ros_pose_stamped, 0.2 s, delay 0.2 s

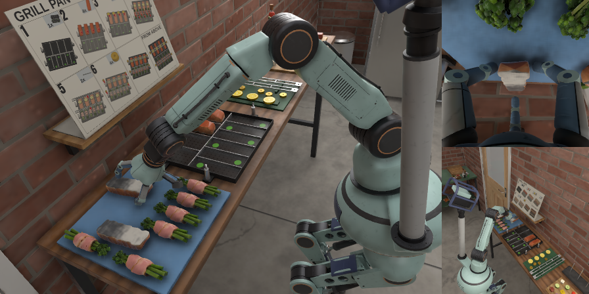R 604 223 39, 56 -5 -83, 49 83 28, 81, tips 0 -42 144, 36 21 146, -55 32 146. Base. Camera 132 789 692, 27 -74 -62, -96 -26 -10
pose: {position: {x: 0.6037, y: 0.2234, z: 0.0392}, orientation: {x: 0.288, y: 0.912, z: 0.061, w: 0.286}}
gripper: {position: 0.0813}
thumb: {thumb_x: 0.0000, thumb_y: -0.0416, thumb_z: 0.1444}
index: {index_x: 0.0356, index_y: 0.0207, index_z: 0.1463}
middle: {middle_x: -0.0547, middle_y: 0.0315, middle_z: 0.1463}
base: {forward: 0.0000, left: 0.0000, turn_left: 0.000}

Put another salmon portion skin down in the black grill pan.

pose: {position: {x: 0.6036, y: 0.2235, z: 0.0393}, orientation: {x: 0.288, y: 0.912, z: 0.061, w: 0.286}}
gripper: {position: 0.0552}
thumb: {thumb_x: 0.0000, thumb_y: -0.0316, thumb_z: 0.1464}
index: {index_x: 0.0215, index_y: 0.0126, index_z: 0.1485}
middle: {middle_x: -0.0547, middle_y: 0.0316, middle_z: 0.1462}
base: {forward: 0.0000, left: 0.0001, turn_left: 0.000}
